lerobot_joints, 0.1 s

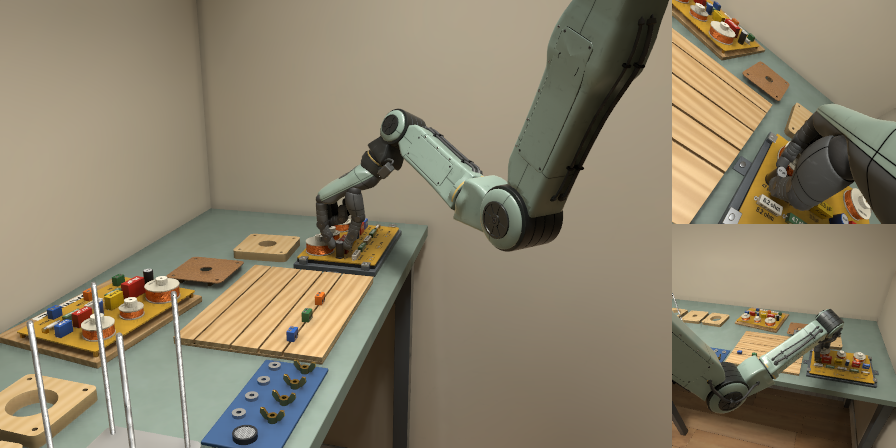R joints 38 16 94 26 -83 -43, 579 -266 58, 1 -1 -100, 99 13 0, 4, tips 20 40 148, 22 72 150, 8 54 76, -13 52 67. Torso joints 669. Camera 57 906 503, 39 -87 -30, -91 -41 -1
{"j1.pos": 38.4, "j2.pos": 16.3, "j3.pos": 94.1, "j4.pos": 25.8, "j5.pos": -83.0, "j6.pos": -42.9, "grip.pos": 3, "thumb_x.pos": 20.1, "thumb_y.pos": 40.0, "thumb_z.pos": 148.5, "index_x.pos": 21.9, "index_y.pos": 71.8, "index_z.pos": 150.3, "middle_x.pos": 8.3, "middle_y.pos": 54.0, "middle_z.pos": 75.9, "ring_x.pos": -13.4, "ring_y.pos": 51.8, "ring_z.pos": 67.1, "t1.pos": 669.5}

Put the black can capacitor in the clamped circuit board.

{"j1.pos": 38.4, "j2.pos": 16.3, "j3.pos": 94.1, "j4.pos": 25.7, "j5.pos": -83.0, "j6.pos": -42.9, "grip.pos": 0, "thumb_x.pos": 20.6, "thumb_y.pos": 45.5, "thumb_z.pos": 147.0, "index_x.pos": 22.0, "index_y.pos": 66.3, "index_z.pos": 148.8, "middle_x.pos": 8.3, "middle_y.pos": 53.7, "middle_z.pos": 75.9, "ring_x.pos": -13.3, "ring_y.pos": 51.9, "ring_z.pos": 67.0, "t1.pos": 669.5}
